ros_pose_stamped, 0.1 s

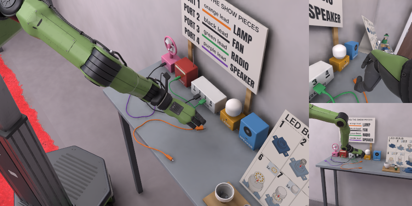R 232 -687 55, 40 -33 -86, -32 -92 21, 17, tips 17 25 107, 17 69 107, 7 44 74, -10 40 66. Base. Camera -564 -1065 1127, 55 39 -74, 50 -86 -8
pose: {position: {x: 0.2316, y: -0.6868, z: 0.0552}, orientation: {x: 0.954, y: -0.136, z: 0.228, w: 0.141}}
gripper: {position: 0.0170}
thumb: {thumb_x: 0.0169, thumb_y: 0.0246, thumb_z: 0.1065}
index: {index_x: 0.0170, index_y: 0.0691, index_z: 0.1074}
middle: {middle_x: 0.0066, middle_y: 0.0440, middle_z: 0.0738}
ring: {ring_x: -0.0101, ring_y: 0.0400, ring_z: 0.0661}
base: {forward: 0.0000, left: 0.0000, turn_left: 0.000}

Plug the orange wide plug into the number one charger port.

pose: {position: {x: 0.2207, y: -0.6811, z: 0.0609}, orientation: {x: 0.954, y: -0.136, z: 0.209, w: 0.167}}
gripper: {position: 0.0169}
thumb: {thumb_x: 0.0166, thumb_y: 0.0242, thumb_z: 0.1068}
index: {index_x: 0.0170, index_y: 0.0690, index_z: 0.1075}
middle: {middle_x: 0.0066, middle_y: 0.0441, middle_z: 0.0739}
ring: {ring_x: -0.0101, ring_y: 0.0399, ring_z: 0.0661}
